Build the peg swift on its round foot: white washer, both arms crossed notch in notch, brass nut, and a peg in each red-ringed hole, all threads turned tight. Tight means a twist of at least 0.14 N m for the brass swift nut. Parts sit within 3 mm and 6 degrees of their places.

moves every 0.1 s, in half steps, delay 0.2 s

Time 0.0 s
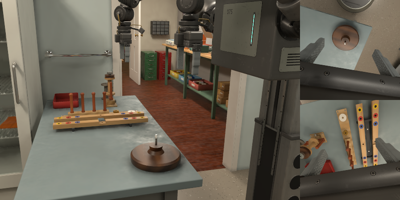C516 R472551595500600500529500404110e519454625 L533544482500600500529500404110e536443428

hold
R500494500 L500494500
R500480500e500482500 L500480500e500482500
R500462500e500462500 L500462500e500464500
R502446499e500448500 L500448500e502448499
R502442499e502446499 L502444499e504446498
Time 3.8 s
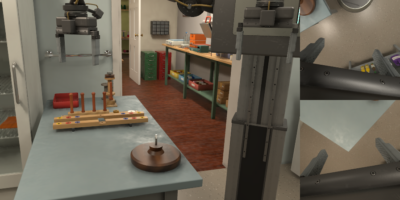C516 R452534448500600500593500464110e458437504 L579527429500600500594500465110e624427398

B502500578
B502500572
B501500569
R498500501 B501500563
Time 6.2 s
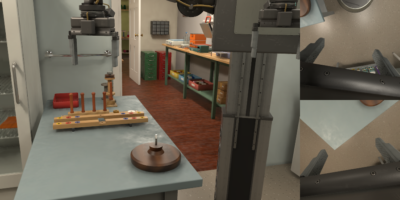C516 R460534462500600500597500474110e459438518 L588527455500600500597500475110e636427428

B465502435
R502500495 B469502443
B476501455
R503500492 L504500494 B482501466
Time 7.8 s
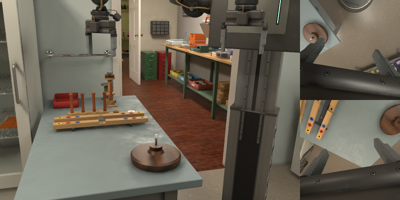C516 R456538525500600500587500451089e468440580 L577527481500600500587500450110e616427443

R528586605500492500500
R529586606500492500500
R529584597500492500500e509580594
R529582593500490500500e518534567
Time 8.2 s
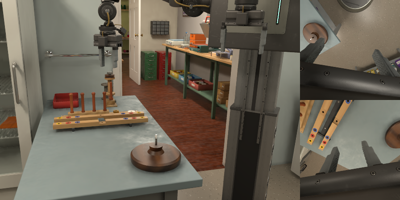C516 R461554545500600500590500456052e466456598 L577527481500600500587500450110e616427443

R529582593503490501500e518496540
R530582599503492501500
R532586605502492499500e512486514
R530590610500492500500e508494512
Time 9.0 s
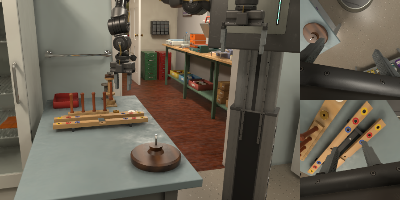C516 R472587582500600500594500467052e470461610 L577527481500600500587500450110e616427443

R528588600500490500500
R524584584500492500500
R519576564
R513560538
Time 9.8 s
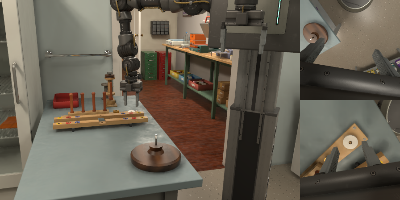C516 R479613606500600499596500473052e469481614 L577527481500600500587500450110e616427443

R500500500
hold
R500502500
R499510498
R499518498
R499528498
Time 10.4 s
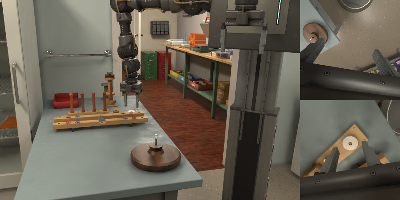C516 R479614606500600500596500473052e469482614 L577527481500600500587500450110e616427443

R499532498
R499530498
R500520500
R500508500
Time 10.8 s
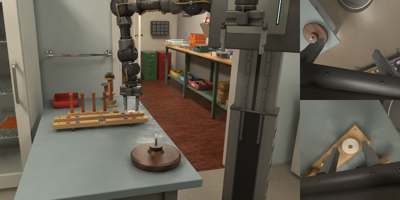C516 R479620606500600500596500473052e469488614 L577527481500600500587500450110e616427443

hold
hold
R500500500
R500500500500500500460
R500500500500500500460
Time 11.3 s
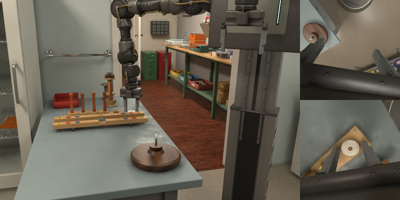C516 R479621606500600500596500473052e469489614 L577527481500600500587500450110e616427443

R500500500500500500460
R500500500500500500460
R500500500500500500490
R500490500500500500490
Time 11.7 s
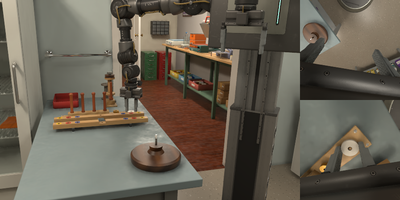C516 R479621606500600500596500473037e469489614 L577527481500600500587500450110e616427443

R500474500500500500490
R504452482
R512432456
R519432421
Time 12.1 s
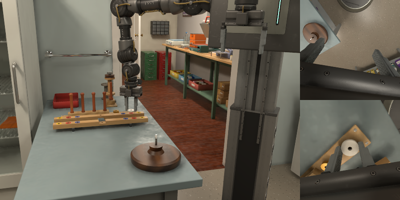C516 R479617605500600500596500473037e469485614 L577527481500600500587500450110e616427443

R526446391
R530468373
R531478366
R530482364
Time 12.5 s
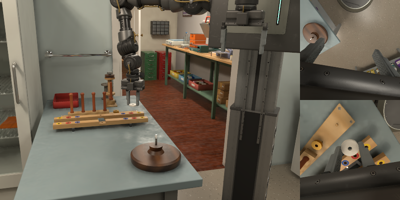C516 R483606587500600500596500473037e468480613 L577527481500600500587500450110e616427443

R531484366
R531484366
R530484369
R532484368e491622397
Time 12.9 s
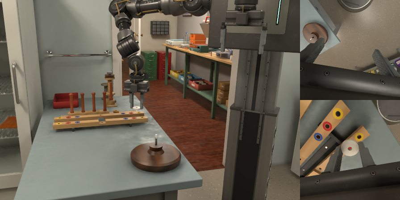C516 R489603561500600499596499473037e467497608 L577527481500600500587500450110e616427443

R530484369e486594369
R531484366e482562343
R530482364503498501490e480526331
R530482364501500502490e486500328
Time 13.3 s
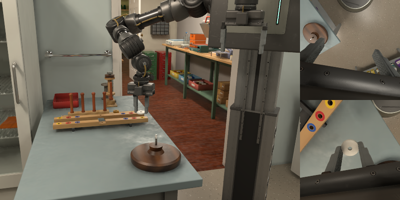C516 R495600536500600499596499473036e464516585 L577527481500600500587500450110e616427443

R530480364501500502490e491478335 L502500499
R532482368500500500500e503464340
R531482366e513448342
R531484370e521438351
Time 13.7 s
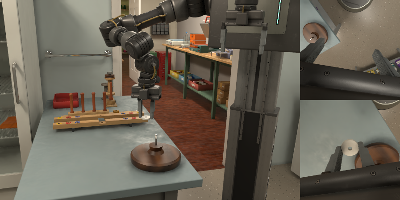C516 R501596510500600500596500473036e463514553 L577527481500600500587500450110e616427443

R529484374e531436361
R527486388e537442381
R521492407e536464411
R514502435
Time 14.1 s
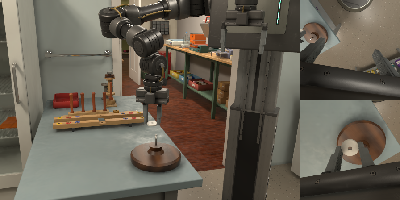C516 R506594486500600500596500473036e468502526 L577527481500600500587500450110e616427443

R510510462
R505512484
hold
hold
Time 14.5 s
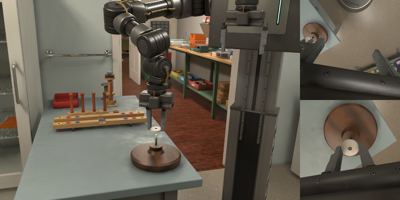C516 R508595477500600500596500473036e472502518 L577527481500600500587500450110e616427443

R500500500
hold
hold
R500504500
R500508500
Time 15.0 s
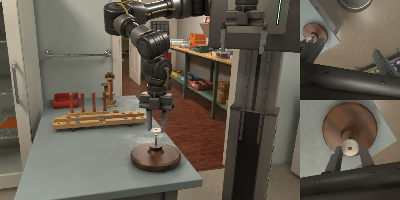C516 R508595476500600500596500473036e472502518 L577527481500600500587500450110e616427443

R500512500
R500512500
R500514500
R501514502
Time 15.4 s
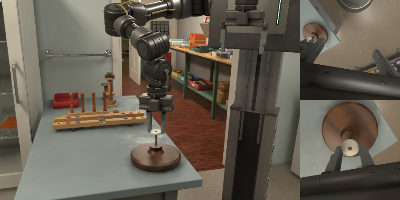C516 R508597476500600500596500473036e472503518 L577527481500600500587500450110e616427443

R501514502
R500512500
R500512500
R500512500
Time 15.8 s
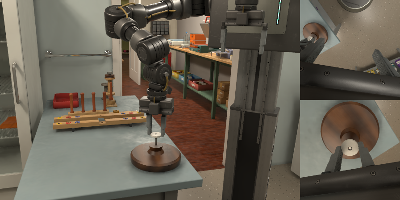C516 R508600477500600500596500473036e473505518 L577527481500600500587500450110e616427443

R500512500
R500512500
R500512500
R500512500
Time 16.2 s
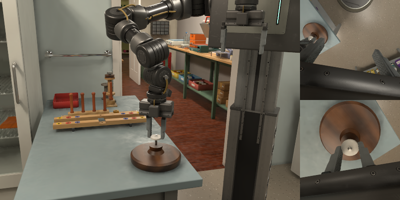C516 R508602476500600500596500473036e473506518 L577527481500600500587500450110e616427443

R500512500
R500512500
R500512500
R500512500
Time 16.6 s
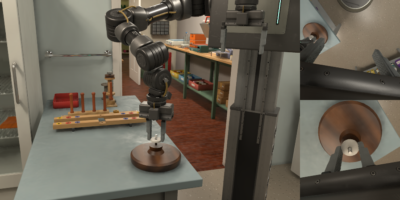C516 R508604477500600500596500473036e474508518 L577527481500600500587500450110e616427443

R500512500
R500512500
R500512500
R500512500
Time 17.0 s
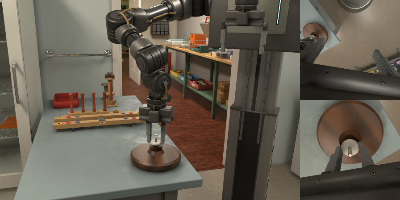C516 R508607476500600500596500473036e474509518 L577527481500600500587500450110e616427443

hold
hold
R500500500
hold
hold
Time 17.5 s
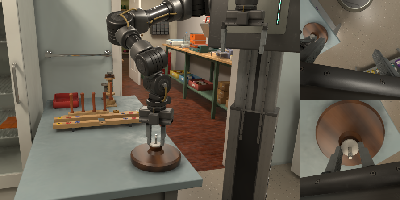C516 R508608477500600500596500473036e475510518 L577527481500600500587500450110e616427443

hold
hold
hold
R502500499500500500512
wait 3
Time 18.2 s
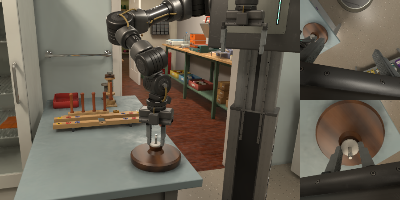C516 R508608476500600500596500473047e475510518 L577527481500600500587500450110e616427443

R500492500
R500474500
R491452509
R474430533500500500503
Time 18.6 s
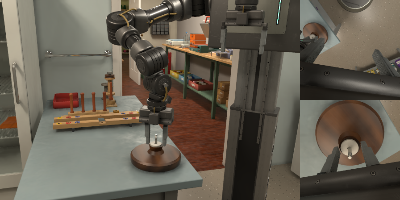C516 R509606476500600500596500473048e474509518 L577527481500600500587500450110e616427443

R451434563500512500500
R429460591500536500500
R416492609502554499500e445480623
R409510617502556499500
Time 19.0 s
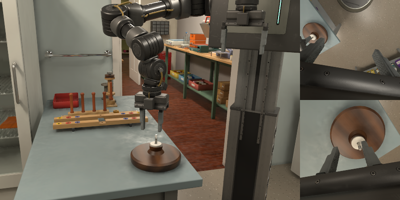C516 R501595486500600499594500465051e466502530 L577527481500600500587500450110e616427443

R408512615500550500500
R411514616500546500500
R411514616500544500500
R409516617500544500500
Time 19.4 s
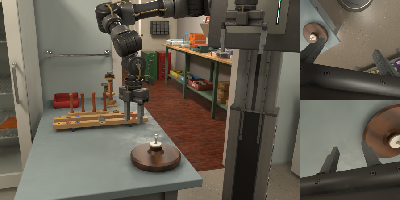C516 R483597508500600499576500435051e459500557 L577527481500600500587500450110e616427443

R409516617500544500500
R409516617500544500500
R411516614500548500500
R414516610501556502500
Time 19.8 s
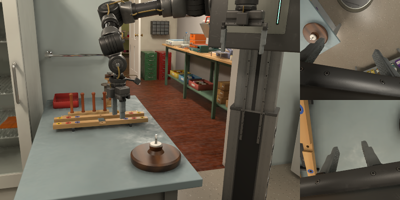C516 R466600531500600499554499416051e459497582 L577527481500600500587500450110e616427443

R422520599501552502500
R436528581500532500500
R454534556
R475534530
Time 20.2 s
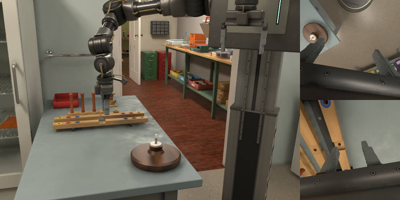C516 R451604550500600500525500403051e462495596 L577527481500600500587500450110e616427443

R492526511
hold
R502504499
hold
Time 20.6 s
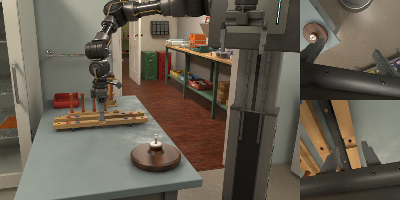C516 R448609554500600500525500403051e462496596 L577527481500600500587500450110e616427443

hold
R500510500e496502488
R500524500e496508482
R500538500
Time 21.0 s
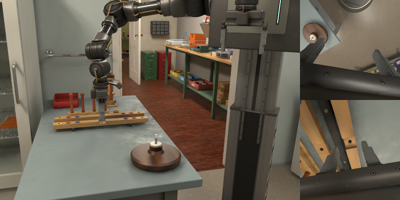C516 R448610554500600500525500403051e462496595 L577527481500600500587500450110e616427443

R500544500
R500538500
R501526502
R502512499
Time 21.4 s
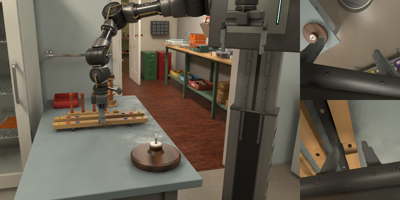C516 R448617554500600500525500403051e461500591 L577527481500600500587500450110e616427443

R501504502
hold
R500500500
hold
R500500500500500500460
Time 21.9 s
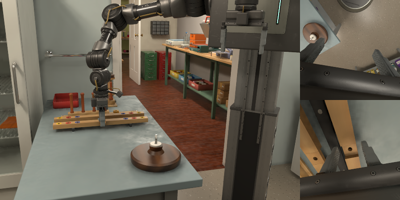C516 R448619554500600500525500403051e461501591 L577527481500600500587500450110e616427443

R500500500500500500460
R500500500500500500460
R500500500500500500460
R500500500500500500466
hold
R500492500
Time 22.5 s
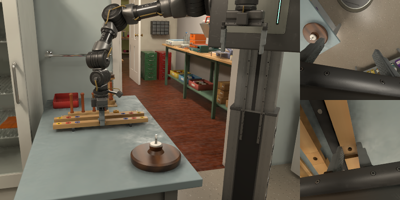C516 R448619554500600500525500403030e461501591 L577527481500600500587500450110e616427443

R502478499
R510454488
R523432470
R542428445500484500500
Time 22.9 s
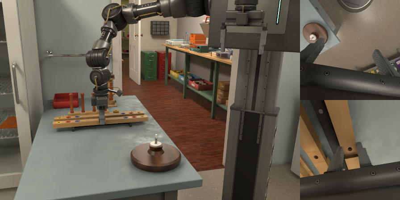C516 R449615554500600500525500403030e461499593 L577527481500600500587500450110e616427443

R557442427500454500500
R570462411502432499500
R576474402502430499500e484508423
R581480394500436500500e485510407
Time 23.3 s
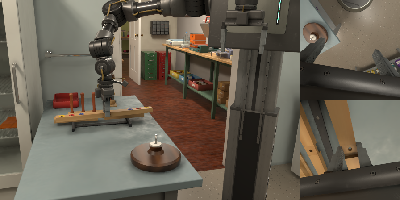C516 R458604541500600500547500412030e460496590 L577527481500600500587500450110e616427443

R583480394500440500500
R584480395500440500500
R584478395500438500500
R583480394500438500500
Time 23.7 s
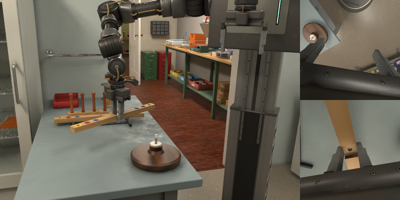C516 R473600522500600500579500439030e458499571 L577527481500600500587500450110e616427443

R582480392500440500500e515504369
R583480394500440500500e523500368
R581478394500440500500e531496370
R579480403500436500500e539498377
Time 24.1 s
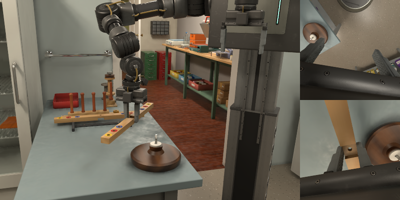C516 R489597501500600500597500475030e460500547 L577527481500600500587500450110e616427443

R572484411500428500500e538492394
R561488425500438500500
R552494434500464500500
R538500452500488500500
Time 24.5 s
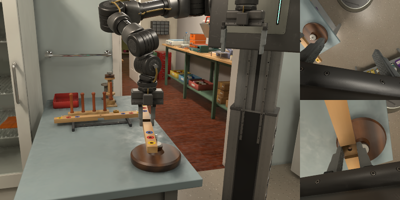C516 R503594484500600500598500520030e468499525 L577527481500600500587500450110e616427443

R524508468
R513510485
hold
hold
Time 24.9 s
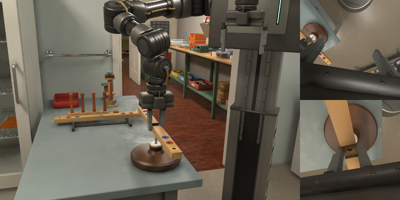C516 R508595476500600500597500525030e472501518 L577527481500600500587500450110e616427443

hold
hold
R500500500
R500504500
R501508502
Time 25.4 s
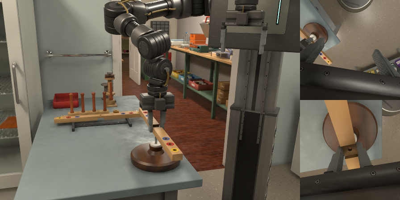C516 R508595476500600500597500525030e473501518 L577527481500600500587500450110e616427443

R501510502
R500510500
R499510498
R500510500
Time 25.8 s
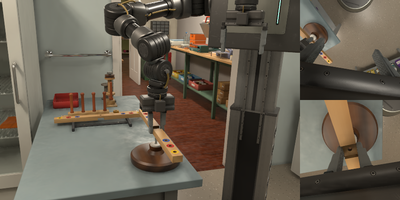C516 R508597476500600500597500525030e473502518 L577527481500600500587500450110e616427443

R500510500
R503512501
R502512499
R501512502
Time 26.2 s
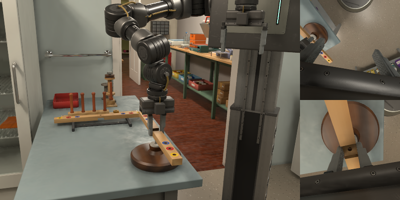C516 R508599476500600500597500525030e473504517 L577527481500600500587500450110e616427443

R498510501
R500510500
R500510500
R500510500
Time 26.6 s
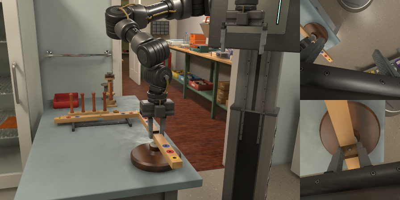C516 R508602476500600500597500525030e474505518 L577527481500600500587500450110e616427443

R500510500
R500512500
R500512500
R500512500
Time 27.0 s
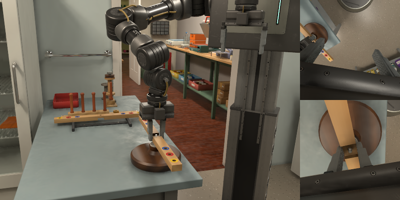C516 R508604476500600500597500525030e474507517 L577527481500600500587500450110e616427443

R500510500
R501510502
hold
hold
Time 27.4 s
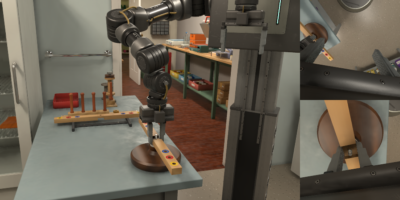C516 R508606476500600500597500525030e475508518 L577527481500600500587500450110e616427443

hold
R502502499500500500512
hold
hold
R500500500
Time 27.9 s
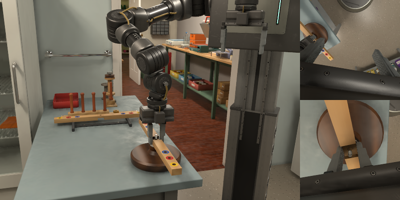C516 R508606476500600500597500525030e475509518 L577527481500600500587500450110e616427443

R500490500
R500476500
R494454510
R482430531e470450529
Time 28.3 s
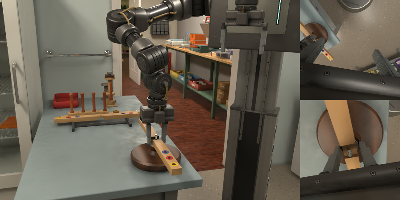C516 R509605476500600500597500525042e474508518 L577527481500600500587500450110e616427443

R464432558500484500508e454446556
R448456584500458500500e446456585
R436486606500440500500e448476606
R432504614500438500500
